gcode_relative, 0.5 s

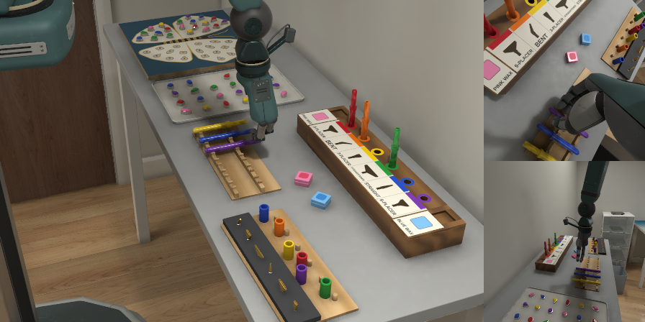R 484 -9 72, -2 60 -80, 9 -80 -60, 16, tips 15 31 125, 21 62 125, 4 62 125. Base. Camera 211 -1149 747, 17 82 -55, 98 -21 -1

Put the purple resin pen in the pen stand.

G91 G1 X-0.1 Y0.1 Z-15.6 A0.2 B0.0 C0.5 S16.1
